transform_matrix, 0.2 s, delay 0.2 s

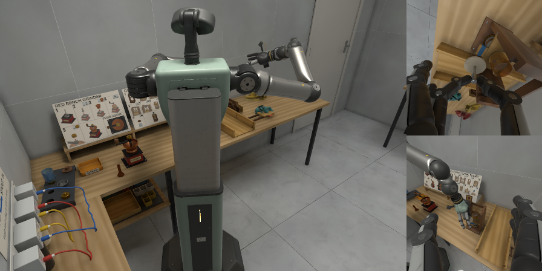R 522 -343 567, 51 79 -34, 85 -52 6, 126, tips 0 -75 145, 23 74 147, 0 74 147, -23 74 147. L 610 -134 263, 26 -19 -95, 64 77 2, 7, tips 0 13 144, 23 -78 145, 0 -11 146, -23 -77 145. Base. Camera -1010 5 997, 85 -4 -52, -6 -100 -3
right matrix: 0.134 0.851 0.507 0.522 0.322 -0.521 0.790 -0.343 0.937 0.058 -0.344 0.567; gripper: 0.126; thumb: 0.000 -0.075 0.145; index: 0.023 0.074 0.147; middle: 0.000 0.074 0.147; ring: -0.023 0.074 0.147
left matrix: -0.723 0.639 0.262 0.610 0.611 0.769 -0.189 -0.134 -0.322 0.023 -0.946 0.263; gripper: 0.007; thumb: 0.000 0.013 0.144; index: 0.023 -0.078 0.145; middle: 0.000 -0.011 0.146; ring: -0.023 -0.077 0.145
base: 0.000 0.000 0.000

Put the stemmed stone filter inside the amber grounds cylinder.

right matrix: 0.132 0.852 0.507 0.522 0.324 -0.521 0.790 -0.341 0.937 0.060 -0.345 0.568
left matrix: -0.715 0.647 0.266 0.668 0.615 0.762 -0.201 -0.106 -0.333 0.020 -0.943 0.259; gripper: 0.000; thumb: 0.000 0.001 0.139; middle: 0.000 0.007 0.138
